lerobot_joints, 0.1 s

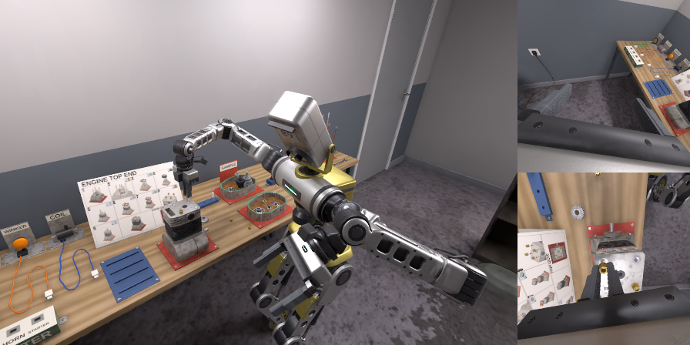R joints 127 65 -120 107 -75 90 -163, 409 -324 255, 1 0 -100, -35 94 0, 13. L joints 68 101 -33 128 -84 63 24, 404 347 422, 80 -17 -58, -21 -98 1, 110. Torso joints 389. Base. Camera 619 680 893, -42 -77 -47, -89 46 4
{"right_j1.pos": 127.0, "right_j2.pos": 65.2, "right_j3.pos": -120.0, "right_j4.pos": 107.0, "right_j5.pos": -74.9, "right_j6.pos": 89.6, "right_j7.pos": -162.9, "right_grip.pos": 12, "left_j1.pos": 67.6, "left_j2.pos": 100.6, "left_j3.pos": -32.7, "left_j4.pos": 127.7, "left_j5.pos": -84.2, "left_j6.pos": 63.4, "left_j7.pos": 23.7, "left_grip.pos": 100, "t1.pos": 388.8, "forward.pos": 0.0, "left.pos": 0.0, "turn_left.pos": 0.0}

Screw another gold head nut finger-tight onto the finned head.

{"right_j1.pos": 125.8, "right_j2.pos": 65.3, "right_j3.pos": -120.3, "right_j4.pos": 107.0, "right_j5.pos": -75.3, "right_j6.pos": 88.7, "right_j7.pos": -163.0, "right_grip.pos": 0, "left_j1.pos": 67.6, "left_j2.pos": 100.6, "left_j3.pos": -32.7, "left_j4.pos": 127.7, "left_j5.pos": -84.3, "left_j6.pos": 63.4, "left_j7.pos": 23.7, "left_grip.pos": 100, "t1.pos": 388.7, "forward.pos": 0.0, "left.pos": -0.1, "turn_left.pos": 0.0}
